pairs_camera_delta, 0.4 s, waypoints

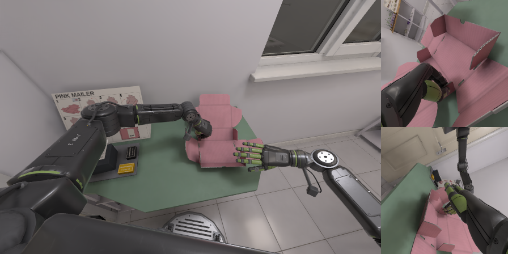R 257 140 550, -45 17 88, -89 -20 -42, 29, tips 55 104 74, 27 143 97, 4 153 102, -17 144 98, -40 123 85. L 54 52 698, -18 41 89, -97 -21 -9, 0, tips 16 -40 123, 19 -54 125, 4 -51 125, -12 -48 120, -27 -51 110. Base. Head 9 49. Camera 1405, 0 -66 -75

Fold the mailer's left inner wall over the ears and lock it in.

R: position x=-48 y=-6 z=+4 rotation rx=+0.1 ry=-0.1 rz=+0.1 thumb thumb_x=+0 thumb_y=+0 thumb_z=+0 index index_x=+0 index_y=+0 index_z=+0 middle middle_x=+0 middle_y=+0 middle_z=+0 ring ring_x=-1 ring_y=+0 ring_z=+1 little little_x=+0 little_y=+0 little_z=+0 | L: position x=-56 y=+3 z=-2 rotation rx=-0.1 ry=+0.3 rz=+0.4 grip=+1 thumb thumb_x=+1 thumb_y=-19 thumb_z=-8 index index_x=+1 index_y=+13 index_z=-5 middle middle_x=+1 middle_y=+6 middle_z=-3 ring ring_x=+0 ring_y=+0 ring_z=+0 little little_x=+0 little_y=+0 little_z=+0 | base forward=+0 left=+0 turn_left=+0.0 | head pan=-0.1 tilt=+0.0
